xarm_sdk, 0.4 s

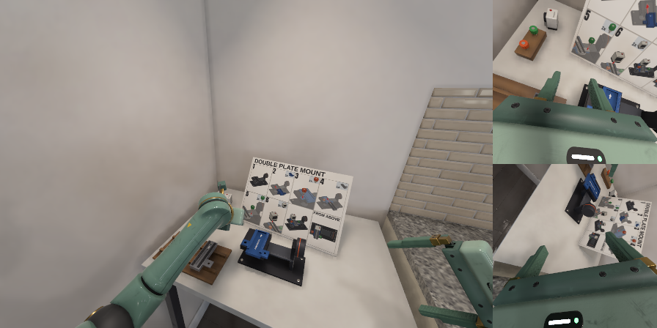R 470 -230 228, 42 61 -67, 53 43 73, 110. L 646 204 143, 73 3 -68, 3 -100 -1, 54. Base. Head 15 23. Camera 151 24 573, 89 23 -39, 25 -97 0
right.set_servo_cartesian([470.3, -230.2, 227.8, 132.3, -8.2, 137.9])
right.set_gripper_position(850)
left.set_servo_cartesian([646.0, 203.8, 142.5, -179.2, -46.8, 1.3])
left.set_gripper_position(414)
base.move(0.0, 0.0, 0.0)
head.move(14.7, 23.0)

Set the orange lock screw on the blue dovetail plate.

right.set_servo_cartesian([470.3, -230.5, 228.2, 132.3, -8.1, 137.9])
left.set_servo_cartesian([693.5, 305.2, 137.4, -179.2, -50.4, 9.3])
base.move(0.1, 0.1, 0.0)
